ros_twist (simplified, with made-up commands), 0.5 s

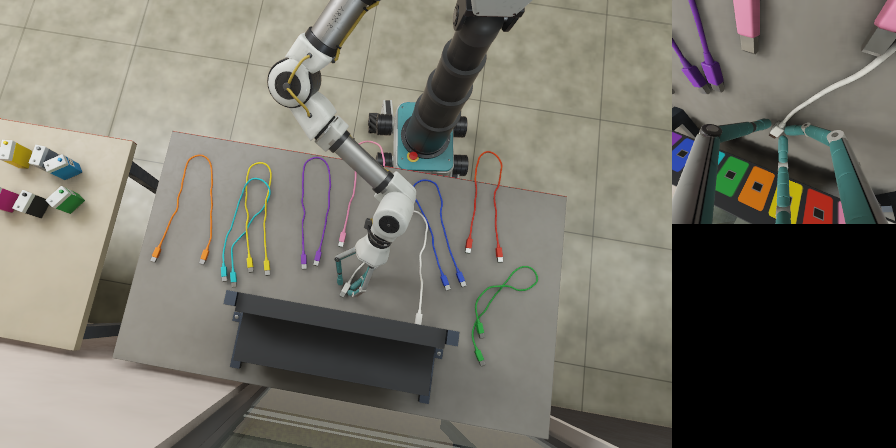R 642 -298 14, 51 -29 -81, 46 89 -3, 19, tips 0 -29 200, 6 4 199, -11 5 201. Base. Camera 712 -332 1218, -20 -1 -98, -3 100 0

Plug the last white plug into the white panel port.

twist: {linear: {x: -0.001, y: -0.001, z: -0.001}, angular: {x: 0.00, y: 0.00, z: 0.00}}
gripper: {position: 0.000}
thumb: {thumb_x: 0.000, thumb_y: 0.046, thumb_z: -0.010}
index: {index_x: -0.021, index_y: -0.015, index_z: -0.011}
middle: {middle_x: 0.021, middle_y: -0.009, middle_z: -0.008}
cmd_vel: {linear: {x: 0.000, y: 0.000}, angular: {z: 0.000}}
